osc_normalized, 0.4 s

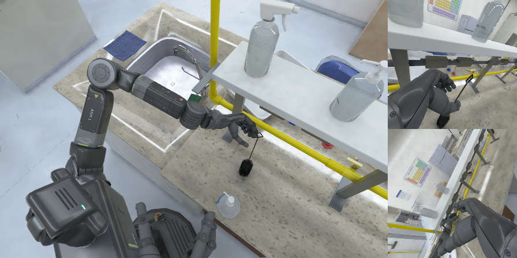R 241 -122 651, 49 86 -14, 80 -51 -32, 96, tips 15 -12 123, 21 106 124, 4 106 125, -13 107 122, -28 104 102. L 560 52 318, 27 -75 -60, -94 -34 0, 31, tips 15 -23 125, 21 -69 125, 4 -69 125, -12 -71 122, -27 -73 109. Camera 256 -204 1063, 18 45 -87, 89 -46 -5

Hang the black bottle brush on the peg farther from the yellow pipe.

[0.002, -0.002, 0.000, 0.000, 0.000, 0.000, -1.00, 0.000, 0.000, 0.000, 0.000, 0.000, 0.000, 0.000, 0.000, 0.000, 0.000, 0.000, 0.000, 0.000, 0.000, 0.000, 0.031, -0.087, -0.071, 0.000, 0.000, 0.000, 0.54, 0.001, -0.023, 0.000, 0.000, 0.007, 0.000, 0.000, 0.000, 0.000, 0.000, 0.031, 0.000, 0.000, 0.026, 0.000]
